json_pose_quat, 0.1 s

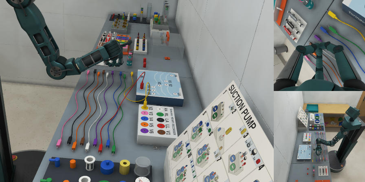R 492 105 87, 17 54 -83, -10 -83 -56, 0, tips 0 -6 152, 8 5 152, -8 5 152. Base. Camera 242 -1289 705, 23 85 -48, 97 -22 9
{"arm": {"position": [0.492, 0.105, 0.087], "rotation": [0.286, -0.953, 0.074, -0.065], "gripper": 0.000, "thumb": [0.000, -0.006, 0.152], "index": [0.008, 0.005, 0.152], "middle": [-0.008, 0.005, 0.152]}, "base": [0.000, 0.000, 0.000]}

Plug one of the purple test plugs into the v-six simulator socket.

{"arm": {"position": [0.490, 0.126, 0.054], "rotation": [0.305, -0.948, 0.087, -0.033], "thumb": [0.000, -0.003, 0.151], "index": [0.003, 0.002, 0.150], "middle": [-0.004, 0.002, 0.150]}}
